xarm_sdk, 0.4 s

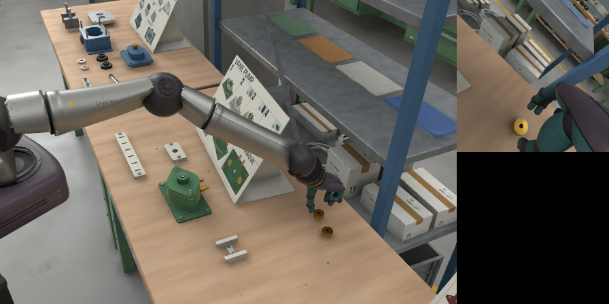R 673 -420 51, 0 0 -100, 97 -24 0, 46, tips 15 16 124, 24 77 125, 6 77 125, -10 40 66, -21 39 59. Base. Camera -226 -866 927, 61 53 -59, 66 -75 1
arm.set_servo_cartesian([672.7, -419.7, 51.2, 179.8, 0.1, 75.9])
arm.set_gripper_position(410)
arm.move_thumb(15.4, 15.8, 124.3)
arm.move_index(23.6, 77.2, 125.5)
arm.move_middle(6.2, 77.0, 125.3)
arm.move_ring(-10.1, 40.3, 66.0)
arm.move_little(-21.3, 39.4, 59.2)
base.move(0.0, 0.0, 0.0)

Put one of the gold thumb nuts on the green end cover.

arm.set_servo_cartesian([673.1, -419.0, 33.6, 179.9, 0.1, 75.4])
arm.move_thumb(15.2, 15.1, 124.2)
arm.move_index(23.6, 77.1, 125.5)
arm.move_middle(6.2, 76.9, 125.3)
arm.move_ring(-10.1, 40.3, 66.2)
arm.move_little(-21.0, 39.5, 59.2)
base.move(0.0, 0.1, 0.0)
